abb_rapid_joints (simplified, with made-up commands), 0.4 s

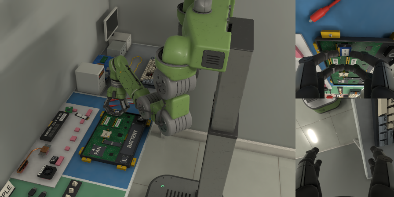R joints 82 -15 78 49 122 145 56, 139 -613 81, 0 0 -100, 96 -27 0, 126, tips 18 -74 147, 18 74 147, -18 74 147, -18 -74 147. L joints -46 -6 67 40 49 -152 105, 394 -51 32, 0 33 -95, -100 0 0, 23, tips 18 19 131, 18 -20 131, -18 -6 130, -18 6 130. Torso joints 678. Base. Camera -48 1121 1109, 18 -77 -62, -97 -25 2
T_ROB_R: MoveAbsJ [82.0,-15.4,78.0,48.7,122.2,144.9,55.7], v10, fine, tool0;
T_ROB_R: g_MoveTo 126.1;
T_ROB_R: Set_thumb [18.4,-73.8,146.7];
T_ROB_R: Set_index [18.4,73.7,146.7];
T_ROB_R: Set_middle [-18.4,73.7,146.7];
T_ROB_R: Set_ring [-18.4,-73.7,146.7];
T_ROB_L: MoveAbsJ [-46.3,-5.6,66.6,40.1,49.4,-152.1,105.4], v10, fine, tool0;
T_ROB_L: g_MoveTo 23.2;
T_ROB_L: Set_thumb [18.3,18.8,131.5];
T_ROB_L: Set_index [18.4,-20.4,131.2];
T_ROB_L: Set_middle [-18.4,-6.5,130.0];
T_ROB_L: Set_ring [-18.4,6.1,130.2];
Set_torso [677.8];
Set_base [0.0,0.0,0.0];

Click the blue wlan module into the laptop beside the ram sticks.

T_ROB_R: MoveAbsJ [82.0,-15.4,77.4,49.0,122.6,144.4,56.0], v10, fine, tool0;
T_ROB_R: Set_ring [-18.4,-73.6,146.7];
T_ROB_L: MoveAbsJ [-46.5,-5.2,65.1,39.7,46.8,-148.7,103.1], v20, fine, tool0;
T_ROB_L: g_MoveTo 8.6;
T_ROB_L: Set_thumb [18.3,14.8,129.3];
T_ROB_L: Set_index [18.4,-14.4,128.3];
T_ROB_L: Set_middle [-18.4,-3.9,128.4];
T_ROB_L: Set_ring [-18.4,2.8,128.6];
Set_torso [680.7];
